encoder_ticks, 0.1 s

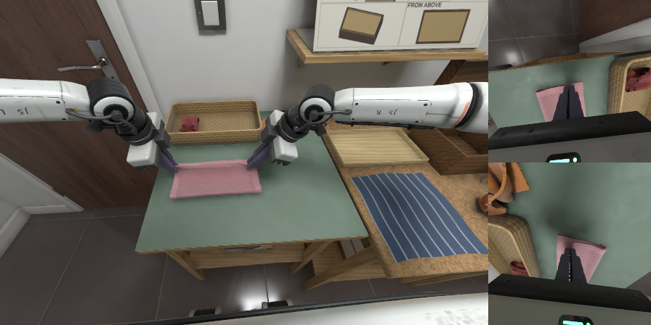R joints 92 40 -104 103 -90 49 -28, 501 -63 844, 20 44 -88, -98 5 -20, 3. L joints 108 40 -119 105 -90 60 -27, 501 173 846, 20 -9 -98, 98 1 20, 3. Torso joints 309. Base. Head -5 50. Camera 147 -7 1273, 64 -6 -77, -9 -100 0
3096,2507,865,3223,1028,2603,1732,3,3272,2507,691,3242,1027,2730,1745,3,309,0,0,2048,1991,2617

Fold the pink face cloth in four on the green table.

3076,2491,864,3181,1034,2592,1701,17,3256,2492,679,3209,1021,2705,1733,18,309,0,0,2048,1991,2617
